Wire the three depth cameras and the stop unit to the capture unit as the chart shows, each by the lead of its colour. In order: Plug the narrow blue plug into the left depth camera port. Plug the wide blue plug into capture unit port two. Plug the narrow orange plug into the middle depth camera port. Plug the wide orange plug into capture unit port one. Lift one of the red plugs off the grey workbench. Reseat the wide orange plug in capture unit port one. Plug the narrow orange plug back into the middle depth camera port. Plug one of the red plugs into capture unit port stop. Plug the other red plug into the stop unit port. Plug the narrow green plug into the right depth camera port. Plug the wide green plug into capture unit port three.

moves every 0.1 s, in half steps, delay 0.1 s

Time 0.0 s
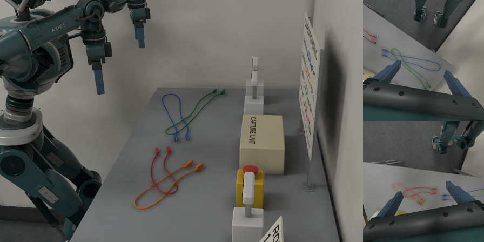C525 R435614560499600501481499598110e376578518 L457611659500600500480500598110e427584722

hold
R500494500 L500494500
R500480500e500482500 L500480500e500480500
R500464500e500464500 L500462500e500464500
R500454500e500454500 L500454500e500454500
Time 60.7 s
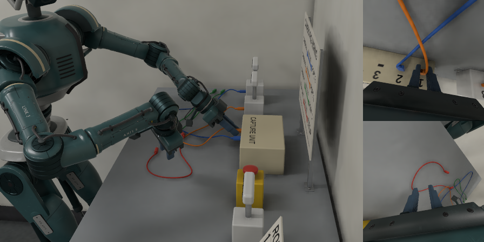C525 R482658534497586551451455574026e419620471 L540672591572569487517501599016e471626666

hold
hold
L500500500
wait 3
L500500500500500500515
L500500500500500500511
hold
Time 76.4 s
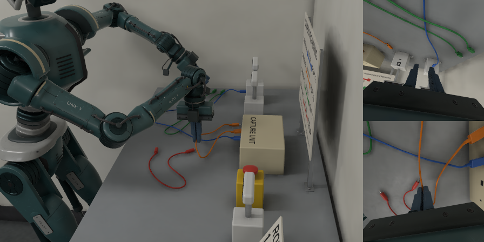C525 R504672574500600500597500476003e448636529 L519654667571569488516501599026e425598721

R552506459499492498500
R541522468
R529540479500496500500
R515544487
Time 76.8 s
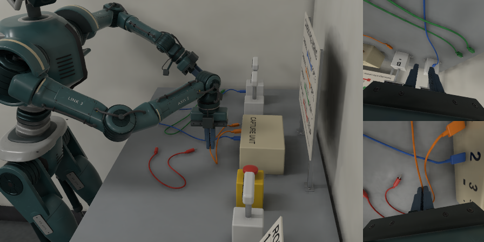C525 R515675565500600500598500481003e452630528 L519654667571569488516501599026e425598721

R505534496
R500518500
hold
hold
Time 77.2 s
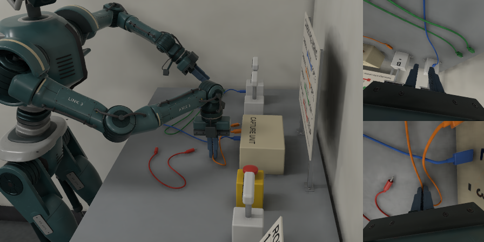C525 R517681564500600500598500482003e451631529 L519654667571569488516501599026e425598721

R498500501500500500514
R500500500500500500511
R500500500
R500500500
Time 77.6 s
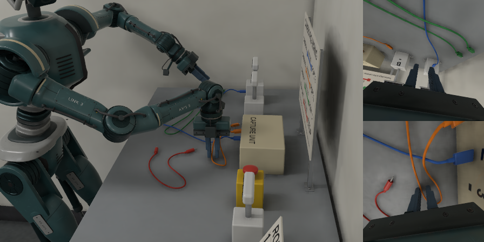C525 R517681564500600500598500482014e451631529 L519654667571569488516501599026e425598721

hold
R496480501
R490446500500498500500 L500500500500500500505
R483430496493478501500 L502500483
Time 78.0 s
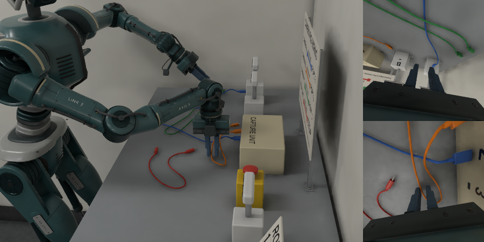C525 R516678564500600500598500482014e451631529 L520654667571569488516501599026e425598721

R474440485484452500512 L505502459
R472460479479434499500 L509504433500500500497
R472476479479428499500e499488462 L512504417
R472486479477428498500 L511504410
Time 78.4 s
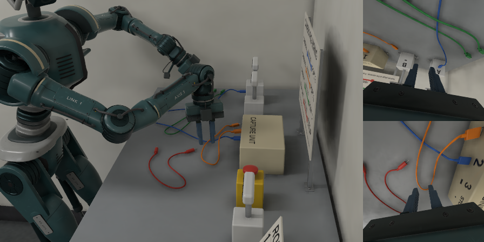C525 R511667561503599490598499518026e452628524 L521655657571569488516501599028e430601719

R474490478479428494500 L511504410
R474492478481428490500 L510506409
R474492478483428488500 L513504409
R474492478484430487500 L513504409e565530444
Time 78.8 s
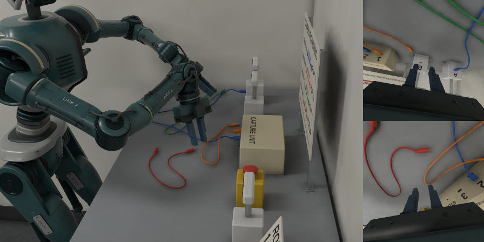C525 R505665557518596481575499566026e450628513 L523656638571569488516501599028e444610711

R475492479487430485500 L513504409502500499500
R475494479489428483500 L511506410
R475494479492428481500e457484416 L511506410
R472494479495428481500e446482413 L517510411
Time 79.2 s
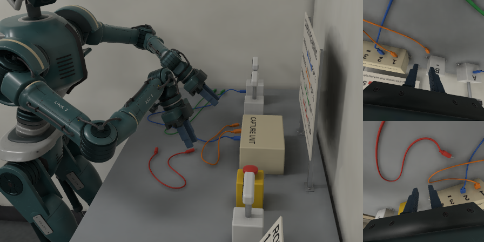C525 R501663553536592485538500592026e443627498 L525657621571569488516500599028e457617697

R472492479497428481500 L524516413
R474492478500428482500 L529524416
R474494478502428480500 L534530422
R476494481504436483500 L532528435e525512433
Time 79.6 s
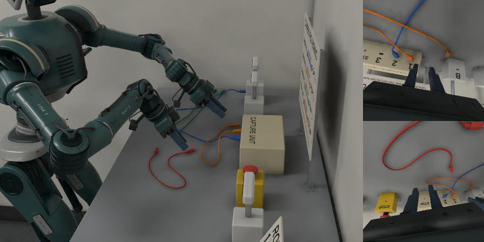C525 R494661548553584511480500598026e430624480 L531661601571569488516500599028e467622681

R483496486505450488500 L524522451e518506449
R491496492504470492500 L516512469
hold
hold
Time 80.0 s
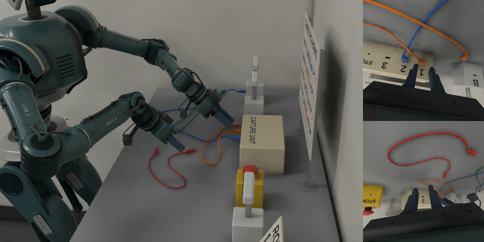C525 R491660545554579529452500588026e417619469 L535665592571569488516500599028e470624669

R500500500500500500500
hold
hold
L502502499500496500500
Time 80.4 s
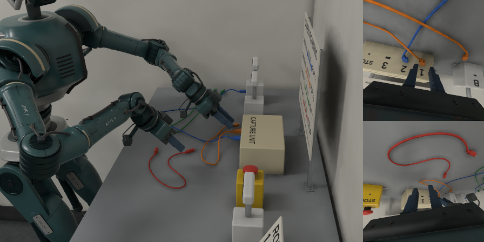C525 R491660545554579530451500587026e416619469 L536665592571569488516500599028e471624669

L503506497500488500500
L503508495500480497500
L504508492500476497500
L506514492500476497500
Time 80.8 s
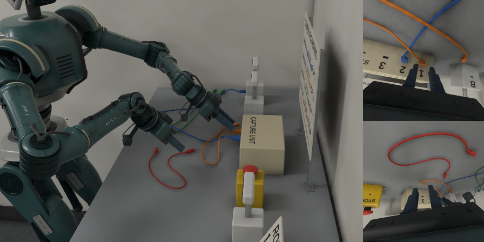C525 R491660545554579530451500587026e417619469 L536666591573568496506500600028e471626665

L511522494500478497500
L510526497500484500500
L507526499500492500500
L506520501
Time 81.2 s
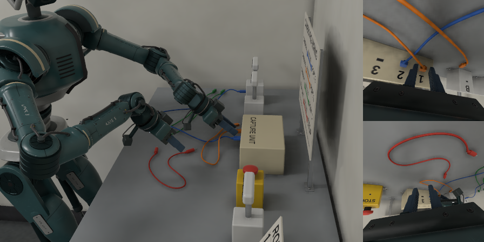C525 R491660545554579530451500587026e417619469 L538670590573568506492500600028e471629657

hold
hold
L500498500500500500472
hold
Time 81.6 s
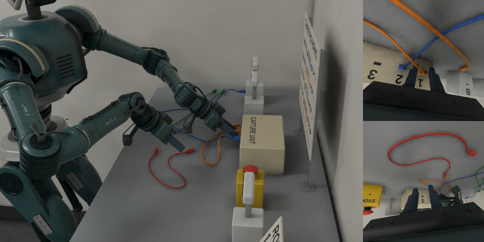C525 R491660545554579530451500587026e417619469 L538673590573568506492500600027e471630656

hold
L500500500
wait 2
L500500500500504500500
L500500503500512500500
